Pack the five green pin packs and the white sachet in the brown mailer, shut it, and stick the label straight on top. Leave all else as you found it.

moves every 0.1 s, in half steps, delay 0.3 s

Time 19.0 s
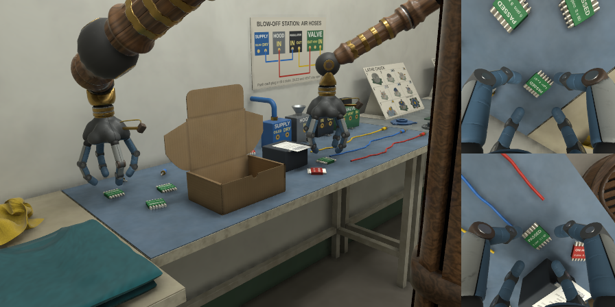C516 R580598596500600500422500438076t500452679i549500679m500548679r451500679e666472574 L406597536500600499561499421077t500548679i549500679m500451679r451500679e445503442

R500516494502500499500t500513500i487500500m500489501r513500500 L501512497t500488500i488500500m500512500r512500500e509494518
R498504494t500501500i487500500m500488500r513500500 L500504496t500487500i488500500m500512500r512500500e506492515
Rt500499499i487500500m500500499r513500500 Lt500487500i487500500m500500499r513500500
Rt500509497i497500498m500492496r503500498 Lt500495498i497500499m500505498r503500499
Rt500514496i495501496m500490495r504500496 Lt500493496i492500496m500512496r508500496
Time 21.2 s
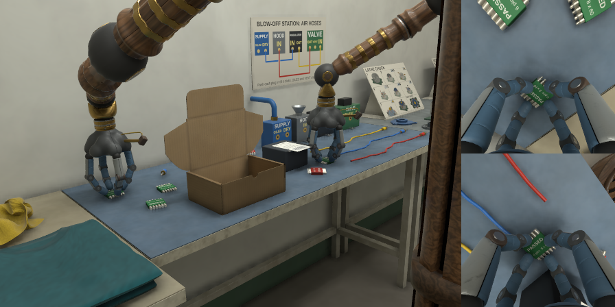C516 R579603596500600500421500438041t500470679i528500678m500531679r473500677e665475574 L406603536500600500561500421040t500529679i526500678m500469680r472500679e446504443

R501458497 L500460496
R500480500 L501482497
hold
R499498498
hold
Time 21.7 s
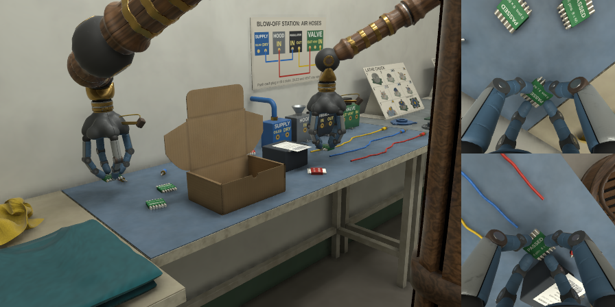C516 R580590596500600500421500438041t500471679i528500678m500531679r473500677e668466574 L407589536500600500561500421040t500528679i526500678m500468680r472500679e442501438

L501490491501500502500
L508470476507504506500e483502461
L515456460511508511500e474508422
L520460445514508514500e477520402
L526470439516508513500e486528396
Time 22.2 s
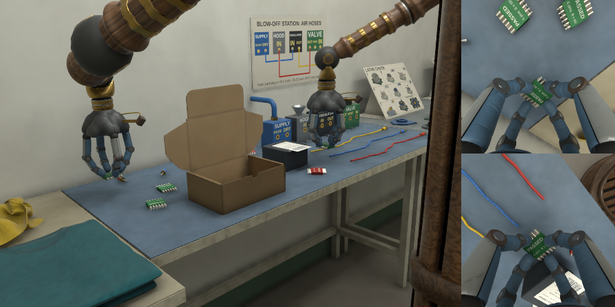C516 R580590596500600500421500438041t500471679i528500678m500531679r473500677e668466574 L407588535499600501560501420040t500528679i526500678m500468680r472500679e440501434

L529474435516510515500e493530393
L533478430516512520500e504534387
L542480424517514523500e513534382
L550478419517516523500e521530381
L558478416512516521500e524524388
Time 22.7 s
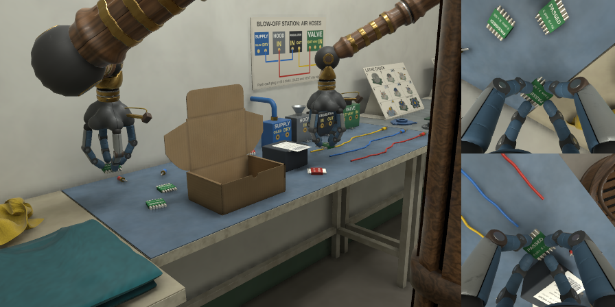C516 R580590596500600500421500438041t500471679i528500678m500531679r473500677e668466574 L413578520484597516551522417040t500528679i526500678m500468680r472500679e437509402

L566480419503518514500e520510411
L575484427496518506500e511498434
L582486439493518503500e506492453
L591488452492520501500e502492471
L599488473494522500500e498496494
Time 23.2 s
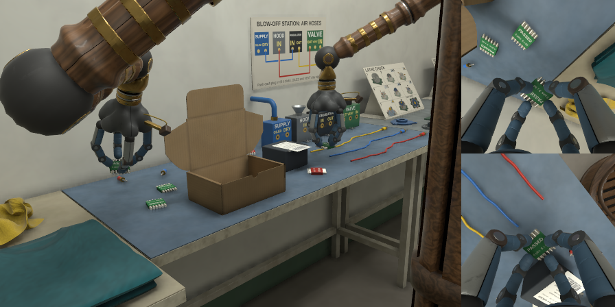C516 R580589596500600500421500438041t500471679i528500678m500531679r473500677e667466574 L428572499470591530532539414040t500528679i526500678m500468680r472500679e443514372

R501498497 L602492491496522500500e496502517
L601494513495522498500e494508541
L599498531493520494500e493510565
L594502543488520490500
L586504553480520486500
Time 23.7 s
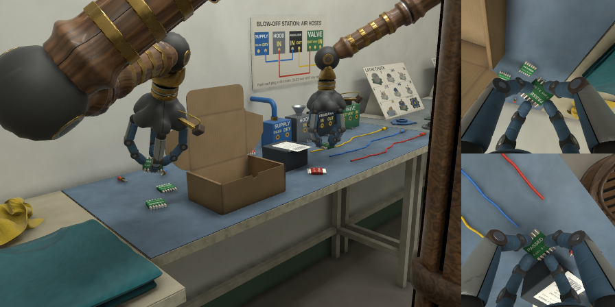C516 R580590596500600500421500438041t500471679i528500678m500531679r473500677e667466574 L454569491474591532514536408040t500528679i526500678m500468680r472500679e443514370

L578506558475518484500
L572510560472516483500
L569518562473514485500e509496636
L561528560474512488500e516494627
L546548549479510491500e524502596
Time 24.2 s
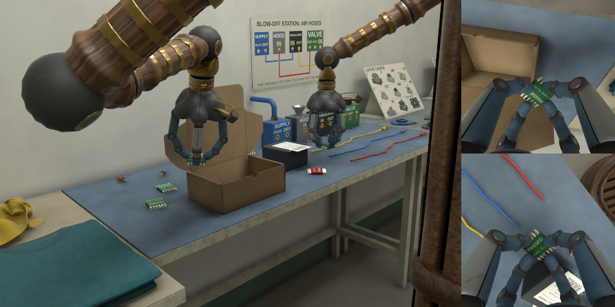C516 R579590596500600500421500438041t500471679i528500678m500531679r473500677e667466574 L479571505490598519500519402040t500528679i526500678m500468680r472500679e442516402

L532568533487508494500e528514558
L515580511e525522520
L502582499e520526497
L496568495502500499500e516524492
L499552496e513518495
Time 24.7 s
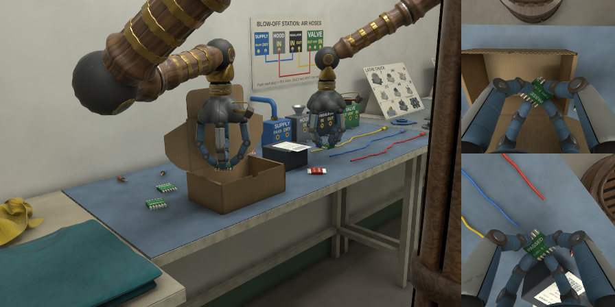C516 R580590596500600500421500438041t500471679i528500678m500531679r473500677e667466574 L493584518500600499491499400040t500528679i526500678m500468680r472500679e448518424

L499538498e509512496
L499528498e507508497
L499514496
hold
hold
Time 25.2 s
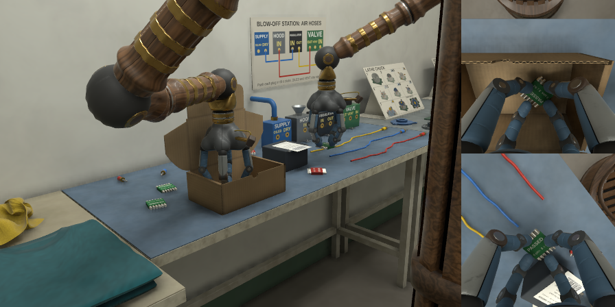C516 R580590596500600500421500438041t500471679i528500678m500531679r473500677e667466574 L493601518500600499491499400040t500528679i526500678m500468680r472500679e452522423

hold
hold
R499492496 Li484500491m500521490
R489472487508496503500 Lt500491495i489500494m500516492r512500493
R479450478517490506500 Lt500507498i507500498m500499497r495500498
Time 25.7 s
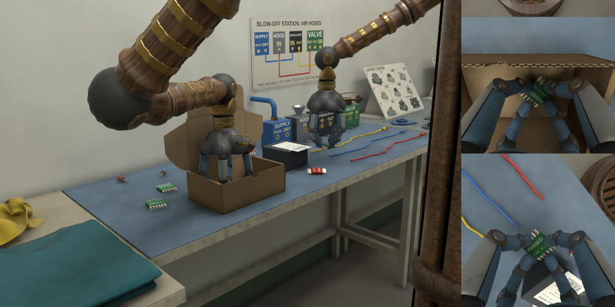C516 R580590596500600500421500438041t500471679i528500678m500531679r473500677e667466574 L492602518500600499491499400040t500528679i526500678m500468680r472500679e452523422

R467444465523488509500 Lt500519499i525500500m500480499r477500500
R457450454528486511500 Lt500525500i530499501m499474500r471499501
R450462448528484513500 L499486498t500522501i524500502r476500502
R449470445528484513500 L499468498
R445474440527482513500 L500446500t500504500m500496500
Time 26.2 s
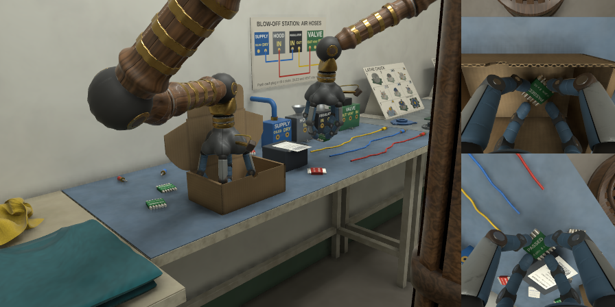C516 R571578589491598519428507431041t500471679i528500678m500531679r473500677e670461574 L492601518500600499491499400080t500549679i550500678m500450679r450500679e452523422

R438476434522478513500 L499430496
R434482427513476506500 L496414489503500501500e475470501
R431488421504474500500r500500501 L483408479505500502500e468468484
R427496421500472500500t500504499i497499499r501500501 L459432454512500504500e466478438
R428504423500472500500t500502500m500498500r502500501 L437460430518500508500e467488391
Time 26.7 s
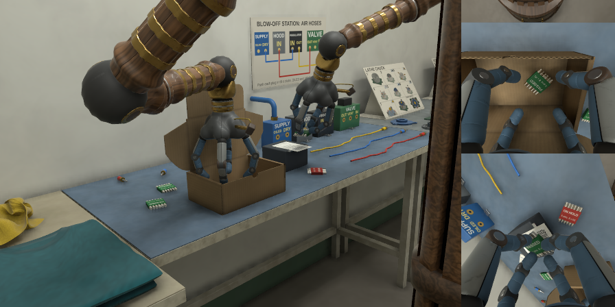C516 R556572574478592534440514421020t500480675i517501672m499519674r485500670e664468575 L492586517500600500491500400094t500557679i556500679m500443679r444500679e448518422

R442506437500478500500t500494506i510500508m500510508r491500508 L441482435516500509500e478494397
R473502468t500495505i509500508m500510508r492500507 L470492466508500505500
R498500494500498500500t500497504i507500506m500506506r495500505
Rt500500501i501500501m500501501r500500501
Rt500506497i492500496m500492496r509500496
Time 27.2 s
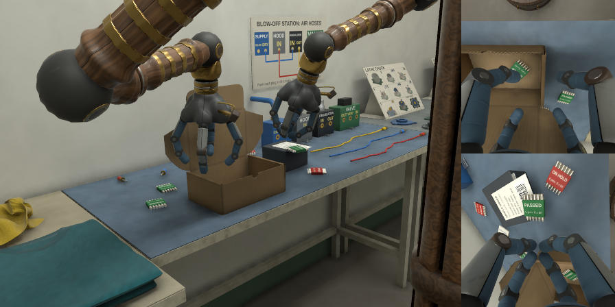C516 R539572557472591529457515411022t500479678i521500677m500520677r479500677e647472580 L480575505494599513490513401094t500557679i556500679m500443679r443500679e441514402

Rt500501500i498500500m500499500r501500500
Rt500503499i496500498m500496498r504500498
Rt500505497i493500496m500492496r507500496
Rt500498501i502500502m500502502r497500502 L481496479506500504500
Ri504500503 L456494457514498510500
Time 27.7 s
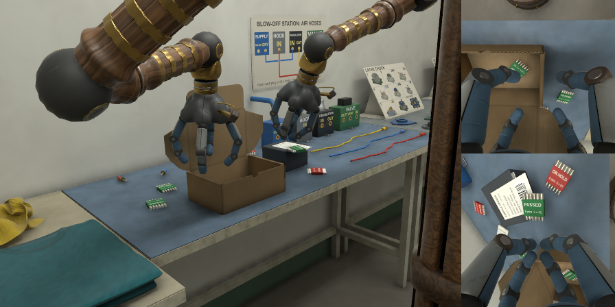C516 R540573558472592529458515411018t500481678i519500677m500519677r482500677e647471580 L480575505494599512490512401094t500557679i556500679m500443679r443500679e441514402

L431490443520496514500
L416488438522494517500
L408488443519488516500e503480390
L402488452516480513500e508482409
L399486466512474508500e510488436
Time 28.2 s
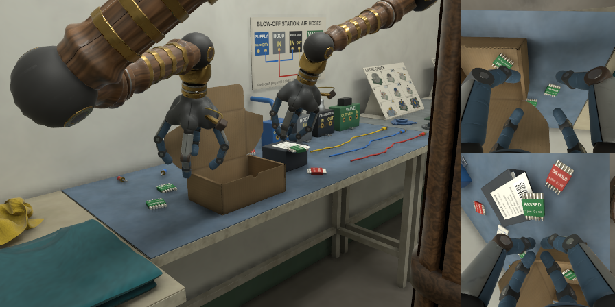C516 R540573558472591529458515411021t500480679i520500679m500520679r480500679e648471580 L466573495483595525491524403094t500557679i556500679m500443679r443500679e440513380

L397484477506472504500
L395482495504470500500
L397480511507470497500
L406480534509470495500
L414482556510470494500e484504560
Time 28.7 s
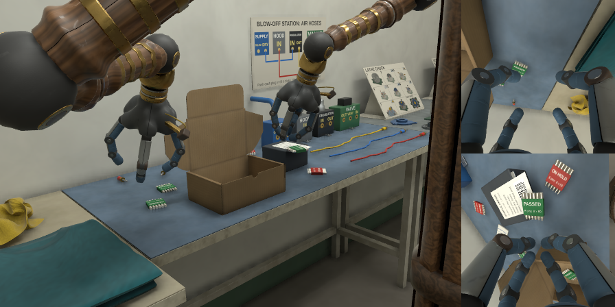C516 R540573558472592529457515411021t500479679i521500679m500520679r479500679e647471580 L437569487471591529512533407094t500557679i556500679m500443679r443500679e442509364

L438488579512472493500e485508579
L464496595512474493500e493516593
L492506604511476489500e499518605
L517516605508478486500e502514611
L540526600497484482500e503506619
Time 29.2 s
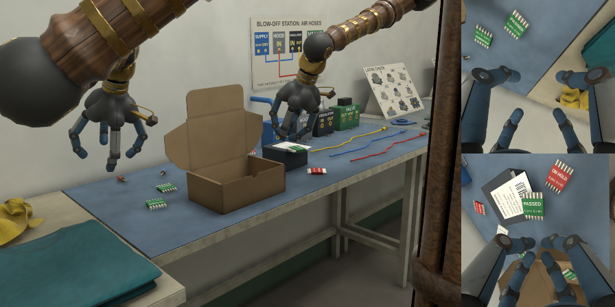C516 R540573558472592529457515411021t500479679i521500679m500520679r479500679e647471580 L416566505470591529540539417094t500557679i556500679m500443679r443500679e440511380

L555532593490492478500e504496627
L564540583483496479500e510490627
L568546572479500478500e516486627
L574552559477502479500e527490620
L574556549478500483500e536494611
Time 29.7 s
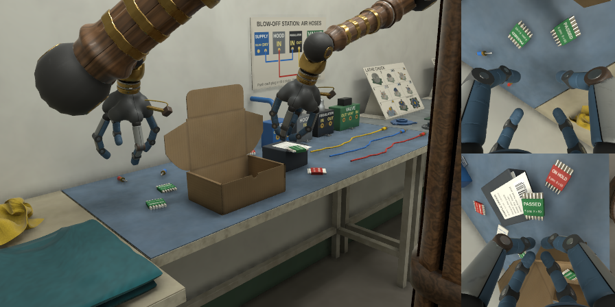C516 R540573558472592529457515411021t500479679i521500679m500520679r479500679e647471580 L426575531484597520557525422094t500557679i556500679m500443679r443500679e440512412

L563556536482500487500e535498587
L546552521488500492500
L526534507494500496500
L511512500
hold
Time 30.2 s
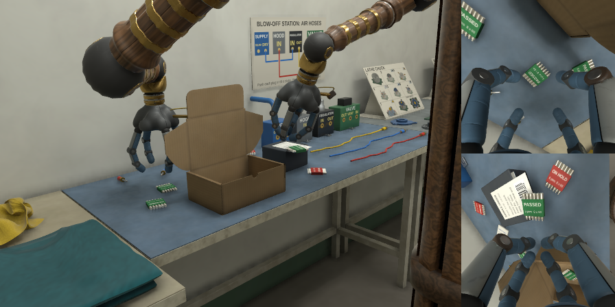C516 R540573558472592529457515411021t500479679i521500679m500520679r479500679e647472580 L445591543500600500559500419094t500557679i556500679m500443679r443500679e449511438

hold
R504500505496508500500t500499500i501500500m500502500r499500500 L499520496500506500500t500499500i499500500m500501500r501500500
R509500514489518500500t500493500i507500500m500507500r493500500 L499542496500510500500t500494500i493500500m500507500r507500500
R513498517484524498500t500488500i512500500m500512500r488500500 L501550497500510500500t500488500i488500500m500512500r512500500
R513498517484528498500t500484500i516500500m500516500r483500500 L499546498t500488500i488500500m500512500r512500500
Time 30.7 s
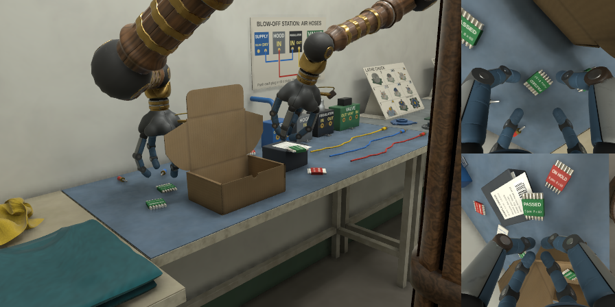C516 R540573558473592528455514412022t500479679i521500679m500521679r479500679e648472579 L445594543500600500557500418094t500556679i556500679m500443679r443500679e450512439

R513500517484530498500t500483500i518500500m500518500r482500500 L499532496503504501500t500488500i488500500m500512500r513500500
R512498515483530496500t500482500i519500500m500519500r481500500 L500516496503502501500t500488500i488500500m500512500r513500500
R512498515483530496500t500482500i519500500m500519500r481500500 Lt500488500i488500500m500512500r513500500
R510498515485530495500t500487500i515500500m500515500r485500500 Lt500488500i488500500m500512500r513500500
R512500515485530495500 L499498498500500500500t500502500i488500500m500500499r513500500
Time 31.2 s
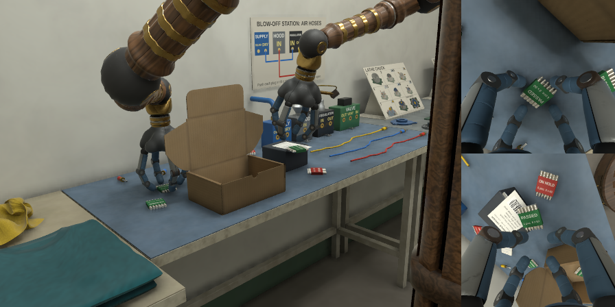C516 R544573563481596520434502425066t500457679i542500678m500542679r458500679e652473578 L445604543500600500552500415060t500539679i540500679m500459679r460500679e453515440

R512500515486530492500 Li488500500r505500500
R511500517486530492500 Lt500491497i495500497m500511496r507500496
R511500517489528494500 Lt500489497i494499495m500512497r508499494
R513500518492524495500e496498501
R513498517494518496500e496496501 Lt500495498i495499497r507499497
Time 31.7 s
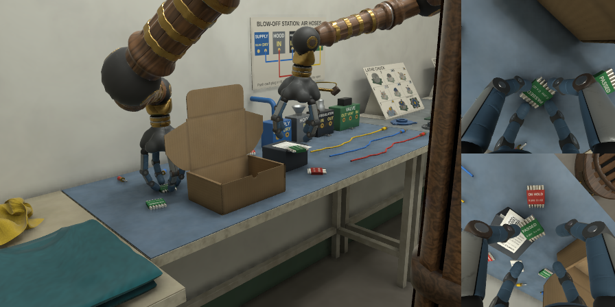C516 R548573568492599509413497450093t500444679i557500678m500557679r443500679e653476577 L445604543500600500553500415047t500533679i529501680m500467678r470501680e453515440

R507498508497510497500 Lt500495498i495500497m500508497r507500497
Lt500494498i493500497m500509497r508500497
Lt500493497i492500496m500511496r510500496
hold
Lt500492496i490500495m500513494r512500494
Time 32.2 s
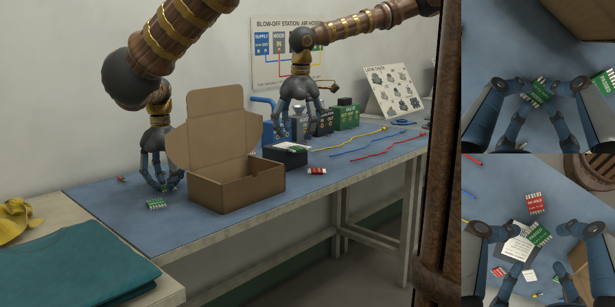C516 R551574571495600505408498461093t500444679i557500678m500557679r443500679e654476577 L445604543500600500553500415041t500530678i528500677m500469678r473500678e453515440

Lt500491496i489500495m500514494r513500494
Lt500490495i487500494m500515493r514500493
L500502496t500489495i486500493m500516492r515500492
L500492496e496490506
L500476496
L499450496
L500436496
L501440497
L501454497
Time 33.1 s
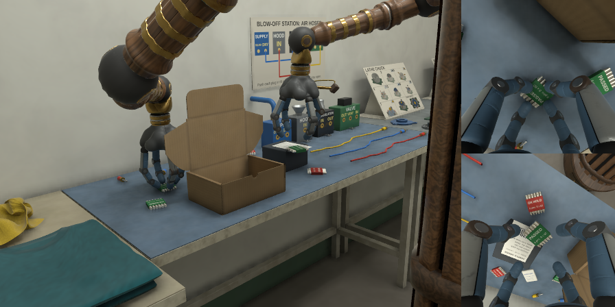C516 R550574571496600505408498460093t500444679i557500678m500557679r443500679e654476577 L445601543500600500553500415041t500530678i528500677m500469678r473500678e451513439

L499474498
R499498498
hold
hold
R501520497t500503500i498500500m500497500r503500500 L481478490505500502500e487490488
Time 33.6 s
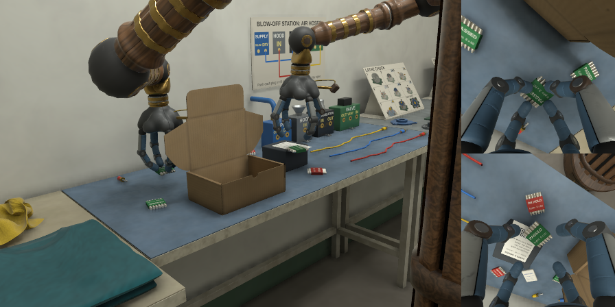C516 R550574571495600505408498460093t500444679i557500678m500557679r443500679e654476577 L445589543500600500553500415041t500530678i528500677m500469678r473500678e449510438

R501542497t500508500i493500500m500492500r508500500 L460456479511500506500e473488463
R500550496t500512500i489500500m500488500r512500500 L439448463518500513500e468496433
R500544496t500512500i489500500m500488500r512500500 L430452452524500517500e469506409
R500530496t500512500i489500500m500488500r512500500 L431452438525500520500e474512392
R501514497t500512500i489500500m500488500r512500500 L441452429524500523500e484516384
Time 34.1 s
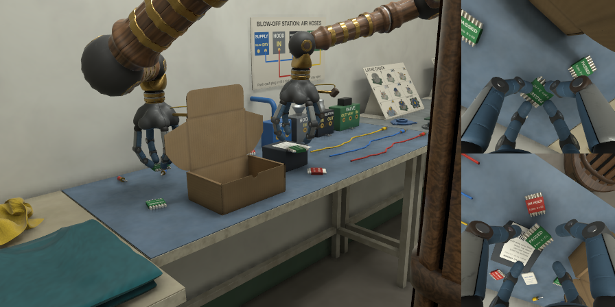C516 R551580571496600505408498460084t500449679i553500678m500552679r448500679e653480576 L439583541496600506552507415041t500530678i528500677m500469678r473500678e444509429

R502504499t500512500i489500500m500488500r512500500 L454452419522504524500e492514383
Rt500498500i489500500m500488500r512500500 L469454413515510522500e496508384
Ri489500500m500500499r512500500 L488456408505516519500e497498396
Ri488500500r512500500 L508458409498520516500e495488410
Rt500502499i495500500m500496498r502501499 L531462413494520511500e495480425
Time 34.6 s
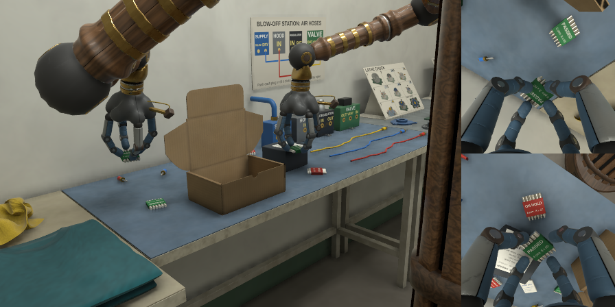C516 R551586571496600505408498460052t500465680i536500679m500537680r466500679e653483575 L422570523476593528546536419041t500530678i528500677m500469678r473500678e440513395

R501504497t500508498i494500496m500488497r507501495 L554468422490522508500e494478438
Ri494500495r508501495 L573476434488524507500e496482455
L588484449489526504500e497486471
Ri495500498m500492498 L597494467490526502500e498492490
Rt500503499i495500498m500492497r508501496 L601502483492526501500e497498508
